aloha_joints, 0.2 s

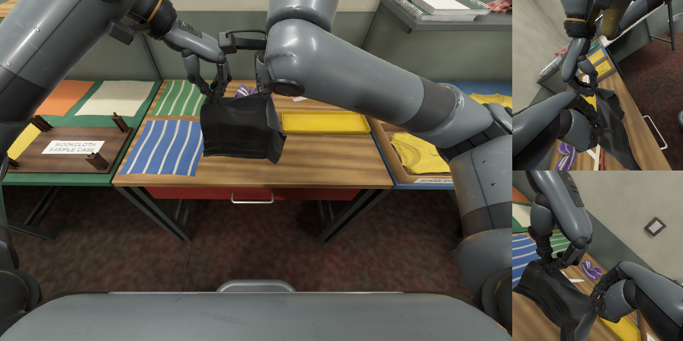R joints 68 47 -45 129 52 -103 74, 512 -20 1053, 7 1 -100, 99 12 7, 0, tips 17 43 121, 24 56 124, 6 56 123, -13 52 121. L joints 59 62 -28 117 102 -82 -11, 510 96 1051, 1 0 -100, -24 97 0, 0, tips 17 -43 122, 24 -57 125, 6 -56 124, -13 -52 121. Torso joints 561. Base. Head 0 55. Camera 123 0 1305, 57 0 -82, 0 -100 0
[1.025, 1.085, -0.482, 2.037, 1.788, -1.432, -0.198, 0.00, 0.017, -0.043, 0.122, 0.024, -0.057, 0.125, 0.006, -0.056, 0.124, -0.013, -0.052, 0.121, 1.192, 0.813, -0.791, 2.254, 0.910, -1.796, 1.290, 0.00, 0.017, 0.043, 0.121, 0.024, 0.056, 0.124, 0.006, 0.056, 0.123, -0.013, 0.052, 0.121, 0.561, 0.000, 0.000, 0.000, -0.001, 0.959]

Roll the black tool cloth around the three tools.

[0.990, 1.123, -0.446, 2.116, 1.812, -1.423, -0.158, 0.00, 0.019, -0.055, 0.117, 0.023, -0.045, 0.121, 0.006, -0.052, 0.122, -0.013, -0.051, 0.121, 1.178, 0.833, -0.763, 2.320, 0.958, -1.806, 1.292, 0.00, 0.018, 0.049, 0.119, 0.024, 0.051, 0.122, 0.006, 0.055, 0.123, -0.013, 0.052, 0.121, 0.560, 0.000, 0.000, 0.000, -0.001, 0.959]
